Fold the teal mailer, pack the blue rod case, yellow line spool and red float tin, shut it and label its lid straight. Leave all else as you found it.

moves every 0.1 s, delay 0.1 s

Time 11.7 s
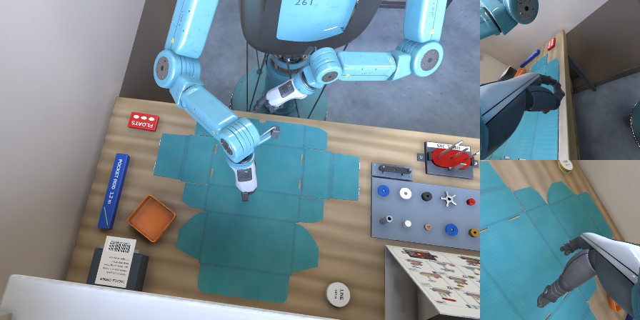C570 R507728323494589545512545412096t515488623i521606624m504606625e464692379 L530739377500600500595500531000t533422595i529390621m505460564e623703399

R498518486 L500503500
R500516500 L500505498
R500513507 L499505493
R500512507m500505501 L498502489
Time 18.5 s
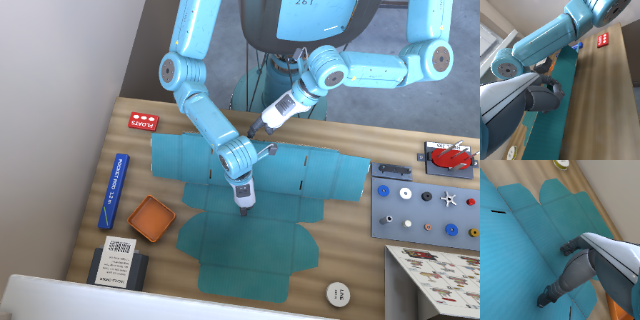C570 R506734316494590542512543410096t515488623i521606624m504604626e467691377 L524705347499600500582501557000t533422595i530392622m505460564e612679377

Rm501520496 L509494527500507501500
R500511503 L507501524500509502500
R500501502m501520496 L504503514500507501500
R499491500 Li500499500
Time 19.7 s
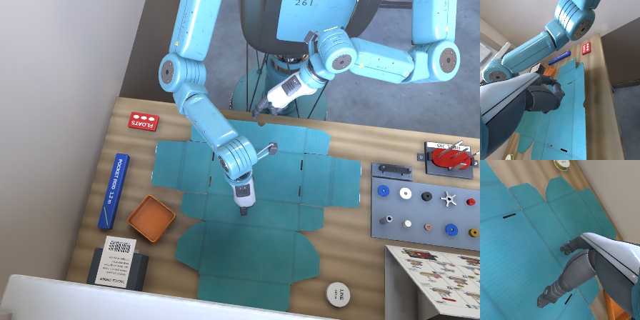C570 R506731317494589545512546412096t515488623i521606624m504607625e467690376 L527703358499600499588502547000t533422595i528390621m505460564e617681379

R500499498t500503501m500498500 L500503497500501500500
R499491487497504501500t500510501i500494501m500493500 L496515485499505502500
R497482475493507501500t500515501i500489501m500488500 L492528471499509503500
R492479469492509500500t500513500i500488500m500487500 L490535464499511504500
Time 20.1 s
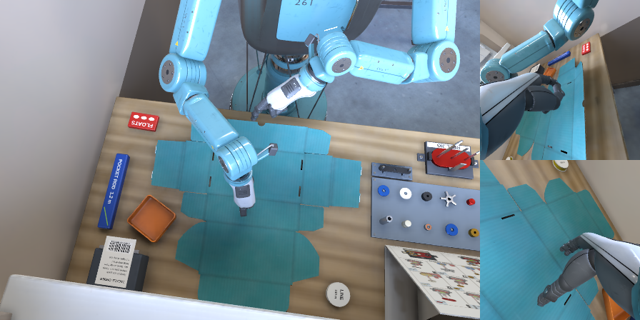C570 R506730316494589545512545412096t515489624i521605624m504605625e468689375 L527704357498600499589502546000t533422595i528390621m505460564e617681379

R485480470492509500500t500511500i500489500m500487501 L490535464498511504500
R478482473493509501500t500512500i500488500m500487500 L489534471498509503500
R473483475493509501500t500506500i500488500m500488500 L489534480498507503500
R471483475492509500500t500505500i500495500m500495500 L488534488499505502500e486503502
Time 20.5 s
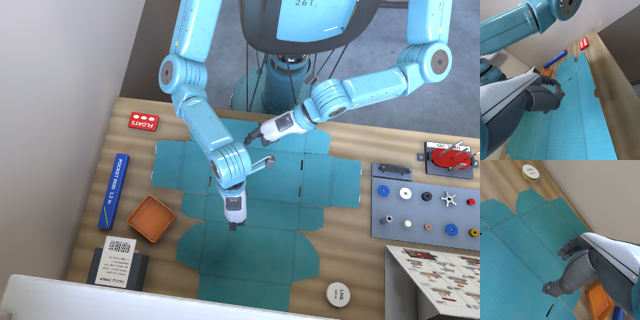C570 R502722303499593535500536407068t515506624i521589625m504589625e468684371 L523718343493600498595507532000t533422595i528390621m505460564e613683380

R471484474492508500500t500499500m501500500 L489534492499503501500e487497498
R472490473493508501500t500508500i500496500m500498500 L490532493499502501500e487494497
R471495472494508501500t500501500i500498500m500498500 L491530494500502501500e486494498
R471500472494507501500t500506500i500495500m500497500 L494526496e488496499
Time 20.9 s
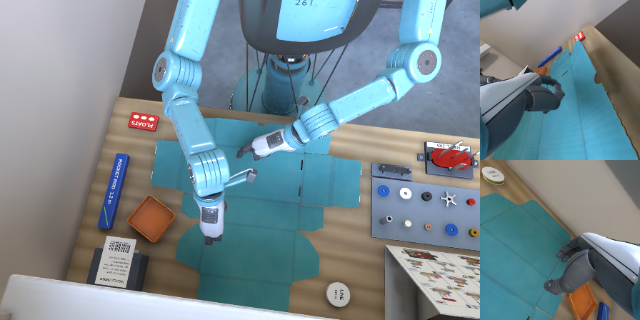C570 R490715292502597526488526404055t515512625i521582625m504582625e466679369 L518732338491600498596509525000t533422595i528390621m505460564e607683380

R472502472493506501500t500499500i500501500m500499500 L497522498e492501501
R477505473494505500500i500501500 L499520499e493506504
R483509476496504500500 L499519500e493507506
R488514479 L500513500
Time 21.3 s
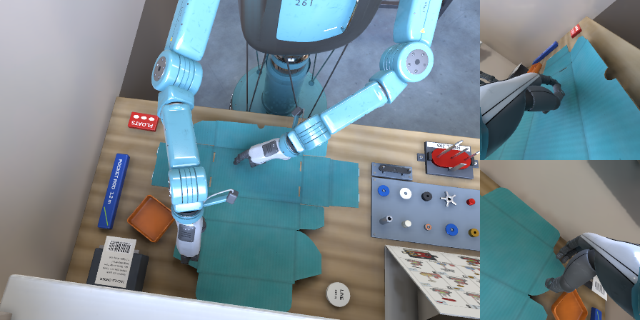C570 R478715280503598517478517404048t515516625i521579625m504579625e468674365 L516742337490600498597510524000t533422595i528390621m505460564e602683380

R492517481 L501511501500500498500i500502501
R496512488
hold
hold
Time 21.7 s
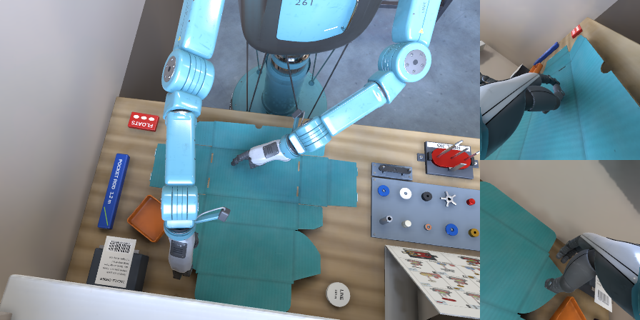C570 R474721271504599515476515404050t515515625i521579625m504579625e475667360 L515744336487599497596514524000t533422595i529385619m505460564e602684381

hold
Li499506503
Li499507503
Li499508504
R499501499 Li499510504
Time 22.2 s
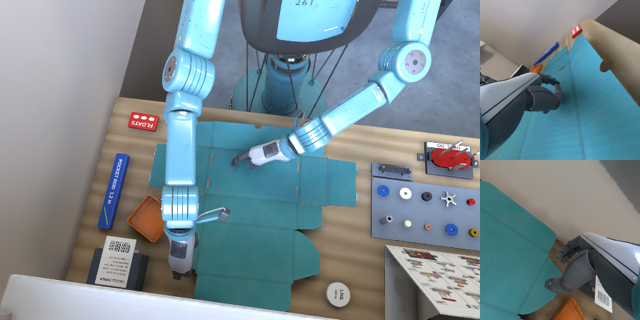C570 R474721271504599514476515404050t515515625i521579625m504579625e475667360 L515745336486599497596514524000t533422595i529384619m505460564e602684381

Li499511504
R500501498 Li499512505
Li499512505
Li499513505
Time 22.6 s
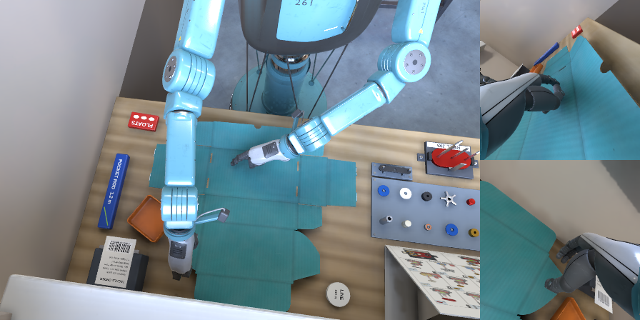C570 R473721271504599514476515404050t515515625i521579625m504579625e475666360 L515744336486599497596514524000t533422595i529386619m505460564e602684381

hold
R500501501 L503509504i499513505
R500501505 L504509510i499514505
R499501508 L504509515
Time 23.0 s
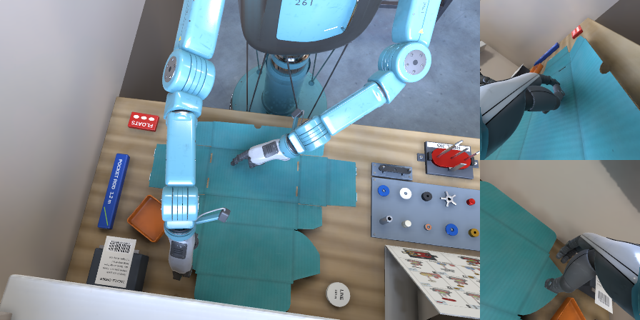C570 R474721271504599514476515404050t515515625i521579625m504579625e475667360 L515744337486599497596514524000t533422595i528386620m505460564e603684381

R498500509 L504509518
R499500508500499500500 L504509519i502515505
R499500508 L505509519i502516505
R500501509 L504509514i503516505
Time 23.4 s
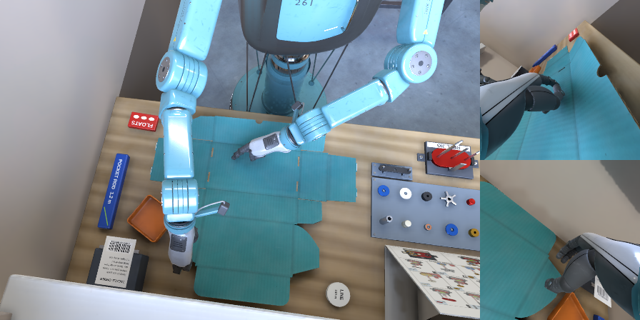C570 R473721275504599514477515404050t515515625i521579625m504579625e470672363 L515744343486599496596514525000t533422595i526386620m505460564e607686382

R499501509 L503509505i503517505
R499500506 L502509500i503518505
R500500503501499500500 Li503518505
Li502518504
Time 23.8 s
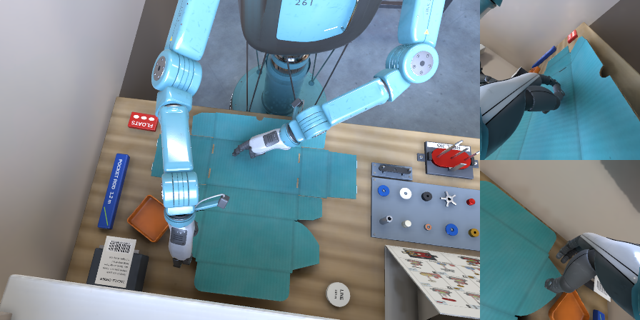C570 R473721278504599514477515404050t515515625i521579625m504579625e467676366 L515744344486599496596515525000t533422595i528389621m505460564e608686382

hold
hold
R498518494501501499500
R496534491502502499500 Li501518505
R497537492
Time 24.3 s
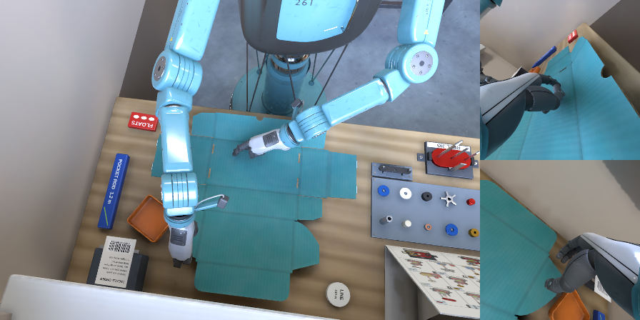C570 R473723278504599515477516404050t515515625i521579625m504579625e468675366 L515744344486599497596515525000t533422595i529390621m505460564e608686382

R499529496
R500517502
R500508507
R500501509
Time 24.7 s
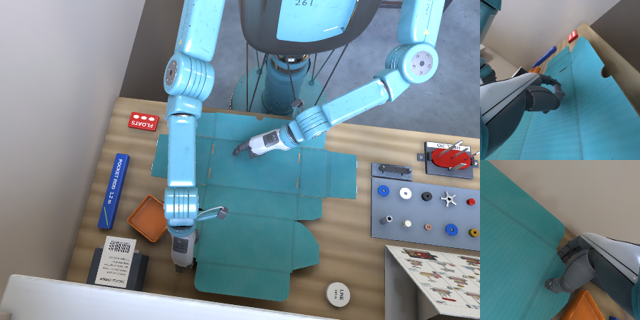C570 R472735276505598517476517404050t515515625i521579625m504579625e474674363 L515744344486599497596515525000t533422595i529390621m505460564e608686382

R501496509
R501491508
R501487508i500499500
R501482510496501500500e479508514
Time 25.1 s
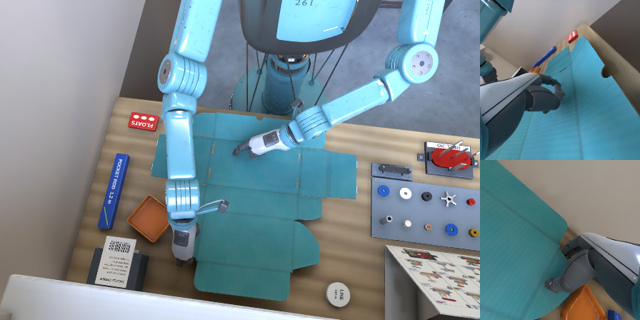C570 R473734280504599516476517404050t515515625i521581625m504579625e469679367 L515744344486599497596515525000t533422595i529390621m505460564e608686382

R502475513492501499500i500497500
R502470519490500497500
R502465524490499495500i500496500 Li499516504
R501462530491498493500i500495500
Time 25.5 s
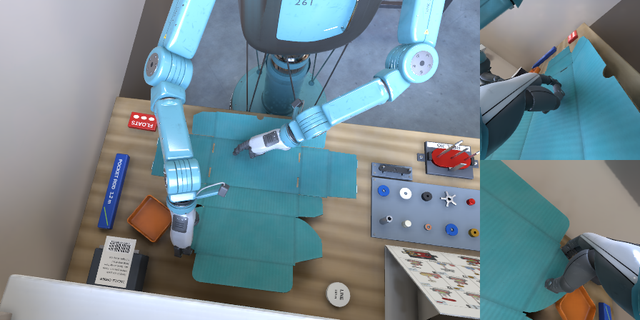C570 R473725284505600508475509404051t515515625i521582625m504579625e458683375 L515744344485599497596515524000t533422595i530391622m505460564e608686382

R500462536492497491500i500494500
R500466541493495488500i500493500 Li498515504
R499471544494494485500i500493500
R499478544495493483500i500493500
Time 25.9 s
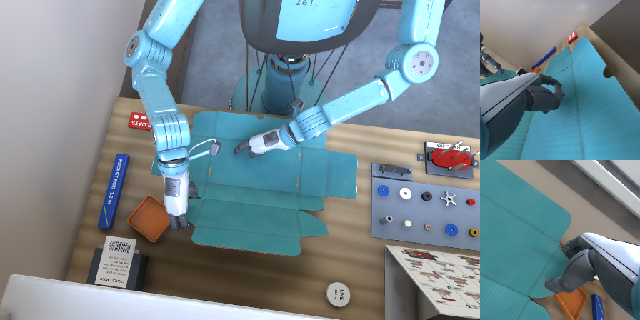C570 R474708298518598494479497402050t515515625i521581625m504579625e444686389 L515744344485599497596515524000t533422595i530391622m505460564e608686382

R500485543496493482500 Li498514504
R500492541497494482500i499496500 Li498514504
R499497539498495481500
R498504536499497481500i499498499 Li498514504
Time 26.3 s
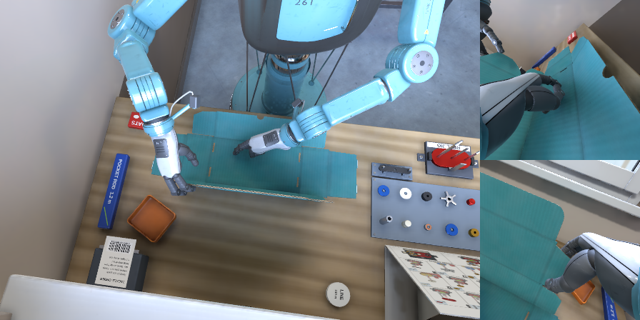C570 R475701314539592490486495401049t515515625i522577626m504579625e433686409 L515744344485599497596515524000t533422595i530391622m505460564e608686382

R498511531500498481500
R498519523500499481500
R497527514499499481500i500499500 Li498513504
R499537504498499482500
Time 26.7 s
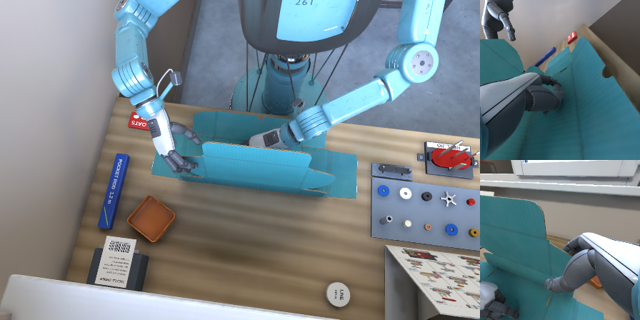C570 R475703330565575490489496401049t515514625i521577625m504579625e434693426 L515744344485599497596515524000t533422595i529391622m505460564e608686382

R503544497497500486500
R505545494496502496500i500499500
R506542494496504506500i500499500 Li498513503
R506538495495505513500i500499500e518513507
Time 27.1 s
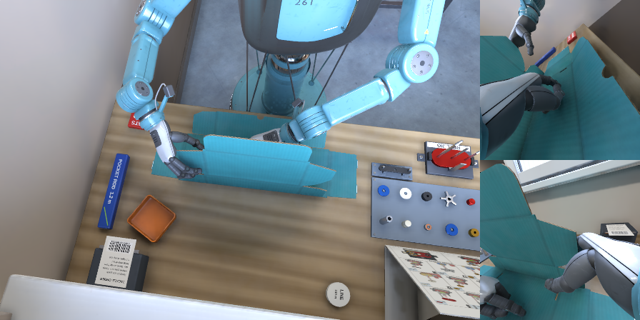C570 R476718330578562486488493401049t515515625i521579625m504579625e444702431 L515744344485599497596515524000t533422595i529391622m505460564e608686382

R507534496494506516500i500499500
R511528496493508516500
R513520496492509516500 Li499512503
R514516498491510515500
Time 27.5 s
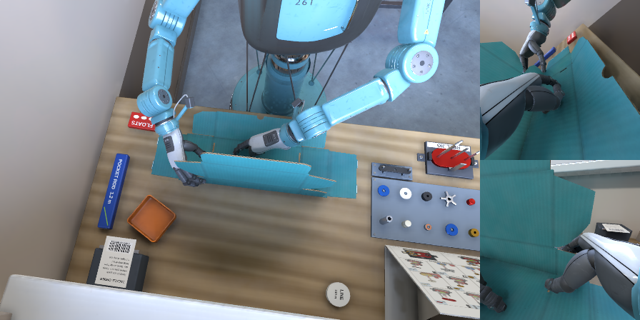C570 R478731328565572476482484403050t515515625i521581625m504579625e452707435 L515744344485599497596515524000t533422595i529391621m505460564e608686382

R513514499492510513500i500496500
R508514500496506509500
R503514501 Li498513504
R499516501i501495501
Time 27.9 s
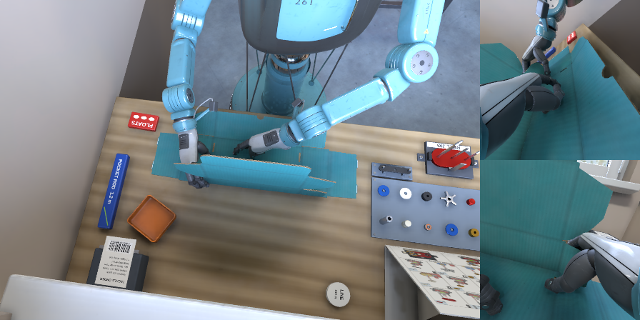C570 R481737326547578459473468409050t515515625i521581625m504579625e465713440 L515744344485599497596515524000t533422595i529391621m505460564e608686382

R498519501t497499500 Li499513504
Rt494497500 Li499513504
Rt491496501 Li500513504
Rt488494501
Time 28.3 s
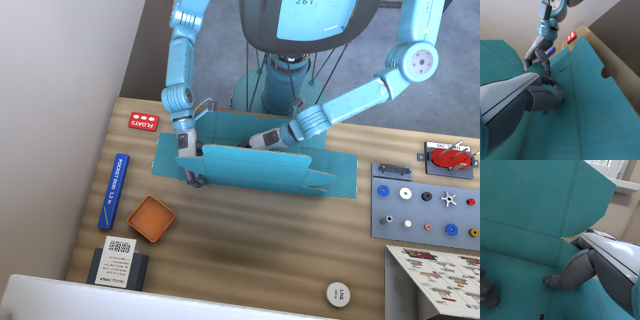C570 R480739327546579459473468409045t523518624i522578626m504579625e463712440 L515744344486599497596515524000t533422595i528390621m505460564e608686382

Rt487494501i499498499
Rt485493500i499499499
R502515499t483492500 L502502502
R501515500t482491500 L499487506i500513504
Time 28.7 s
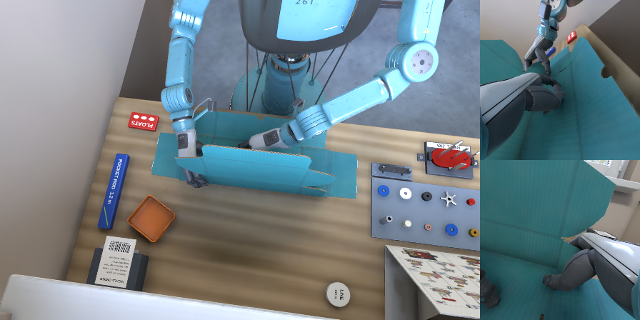C570 R480738327546579459473469409045t523518624i521577625m504579625e463712440 L515744344486599497596515524000t533422595i528390621m505460564e608686382

R500515501499501502500t481491500i500501500 L496474517501500494500
R499515502t479490499 L494467531502499493500i501502501
R499515502t478489499 L493471543502498492500i500492498e501489493
Rt476488498 L492477548502498492500i500491497
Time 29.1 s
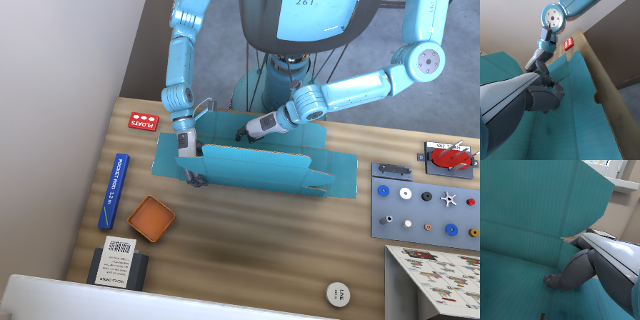C570 R480738327546578459473468409045t522519624i521579625m504579625e463712441 L515735352492600498597508525000t533422595i528402625m505460564e610683380

Rt475487498 L492488549502499494500i500492497
Rt473486498 L491500547i500495498
Rt472485497 L492512536
Rt471485497 L494520520
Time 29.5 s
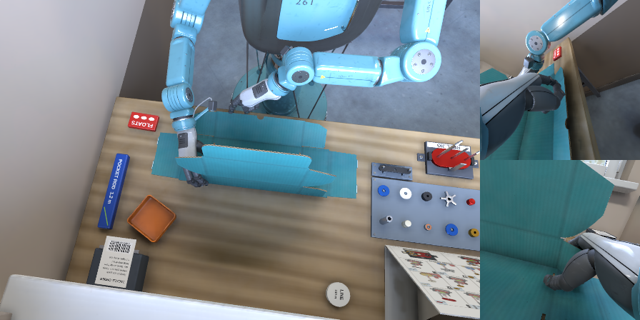C570 R480738327547578458472468409045t521519624i521579625m504579625e463712441 L511730374500600500596500527000t533422595i528391622m505460564e608683380

Rt471484496i500499501 L496519503
Rt470483496 L496510491
Rt469482495 L496497482
Rt468482495 L496485475
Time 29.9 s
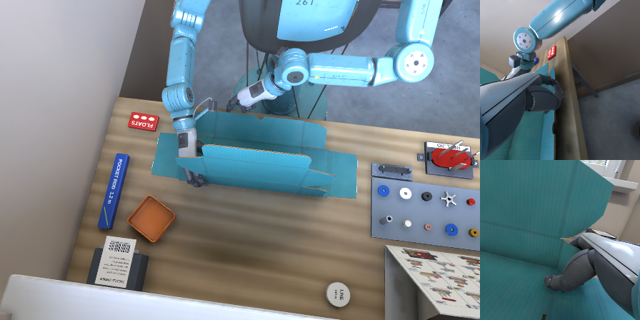C570 R480738327547578458472468410046t520518624i521580626m504579625e464712441 L510735375500600500596500526000t533422595i529391621m505460564e606687383

Rt468481495 L496481468
Rt479485498i500497499 L496484462i498497499
Rt492498500i500495499m500498499 L496492459i497497499
Rt495505499i500492499m500496499 L495501458
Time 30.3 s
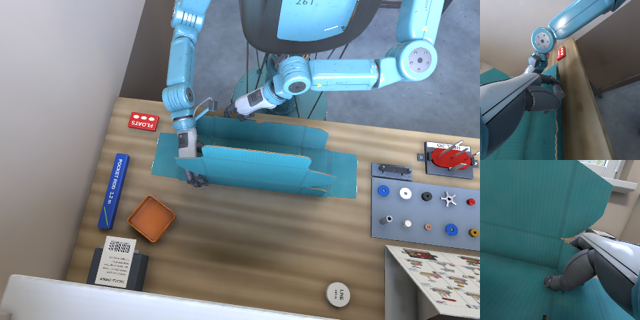C570 R480738327547578458471468410045t520518624i521578625m504579625e464712441 L508728364499600500597501525000t533422595i533392622m505460564e604681379

R498515501t494504500 L495508459i496498500e486490497
Rt492499500i500495499m500499500 L496515461i495498500
Rt491496501i500497500 L498514469
Rt491493502i500498500m500502501 L499509483i494499500
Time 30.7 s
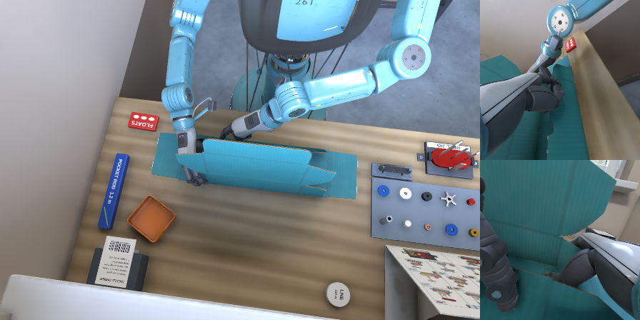C570 R479739328546578458472468409039t525523623i522578625m504576624e463712442 L507731349500600501597500525000t533422595i532389621m505460564e598678378

Rt490492502i499499500 L503499501i494499500
Rt490491501 L509489518i493498499
Ri500499500m500501500 L518488532i494499499
Rt490490501 L528495539
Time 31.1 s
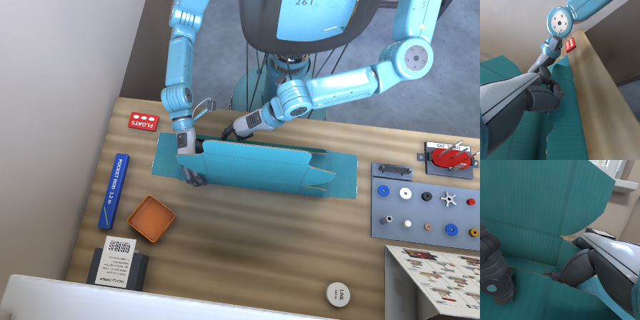C570 R479739328546578458473468409040t526523623i521578625m504578625e463712442 L509729353500600500597500525000t533422595i527388621m505460564e600678378

L539503535500501500500i498502501
L549505523500504501500i500502501e554505505
Ri499500500 L556506511501505501500i503502501
L558505503501505501500i504501500
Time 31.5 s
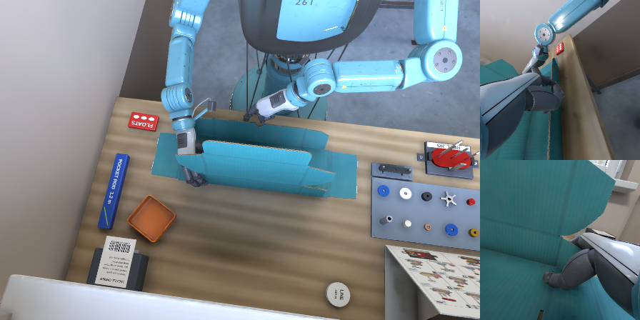C570 R479739328546578458473468410041t526522623i521578625m504578625e463712442 L526729365499600499597502523000t533422595i525389621m505460564e618681379

Rm500501500 L558505498501505501500
L558505492500505501500
L558506489500505501500
L557506488501504501500
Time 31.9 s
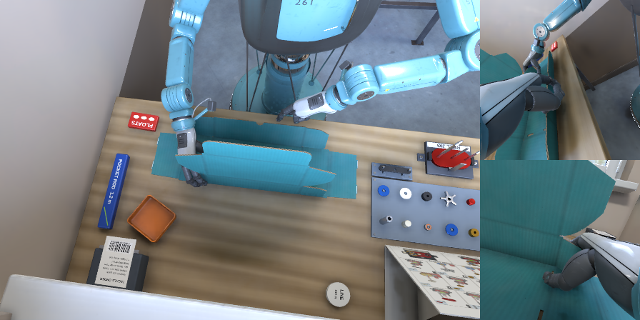C570 R479739328546578458473467409042t526522623i521579625m504579625e463712442 L547731365497600499599503517000t533422595i528390621m505460564e642679385

L556506488501504501500
L556505488500504500500
L544504490500503500500e526488517
L522502494
